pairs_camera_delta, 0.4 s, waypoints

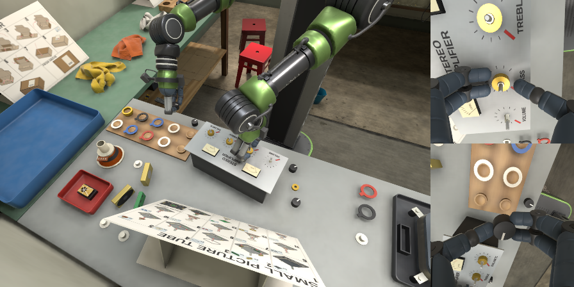R -131 -117 752, 4 58 81, 13 -81 57, 17, tips 0 -17 129, 12 17 130, -12 17 130. L 105 23 699, 4 59 81, 71 -59 40, 27, tips 0 22 129, 12 -21 131, -12 -21 131. Base. Camera 703, -4 -58 -81

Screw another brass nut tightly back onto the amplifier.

R: position x=+0 y=+0 z=+0 grip=-15 thumb thumb_x=+0 thumb_y=+9 thumb_z=-4 index index_x=+0 index_y=-12 index_z=-8 middle middle_x=+0 middle_y=-11 middle_z=-7 | L: position x=-1 y=+0 z=+0 rotation rx=-1.5 ry=-33.7 rz=-46.7 grip=+1 thumb thumb_x=+0 thumb_y=+0 thumb_z=+0 index index_x=+0 index_y=+0 index_z=+0 middle middle_x=+0 middle_y=+0 middle_z=+0 | base forward=+0 left=+0 turn_left=+0.0
